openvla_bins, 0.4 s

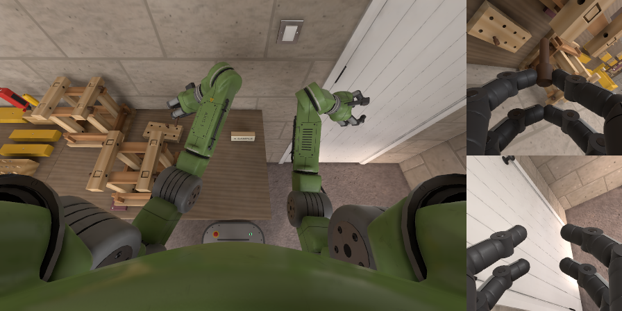R 442 -159 607, 88 0 48, -3 100 5, 30, tips 18 -23 147, 18 23 146, -18 23 147, -18 -23 146. L -210 -161 622, -74 15 65, -58 34 -74, 10, tips 19 13 146, 18 -13 146, -18 -6 143, -18 5 143. Base. Head 0 63. Camera 820, 0 -45 -89

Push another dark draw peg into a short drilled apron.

128 128 128 128 128 128 61 128 128 128 128 128 128 128 128 128 128 128 128 145 177 156 69 123 196 0 128 128 128 128 128 128 128 128 128 128 128 128 128 128 128 128 128
